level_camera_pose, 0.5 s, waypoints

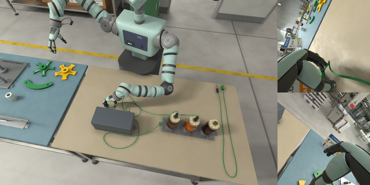R -478 599 720, 0 100 0, -43 0 -90, 81, tips 13 -10 103, 18 89 104, 3 90 105. L -178 876 455, -5 96 -27, 98 0 -18, 39, tips 13 -13 104, 18 -65 105, 5 -66 105. Base. Camera 916, 1 84 54, 100 -1 0
R380650430500600500457500410081t500500500i500500500m500500500 L456719364495596473598500482039t500500500i500500500m500500500 B500500500

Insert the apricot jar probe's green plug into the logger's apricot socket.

L456719360495596472599500483039i501500501m497502500 B500499500
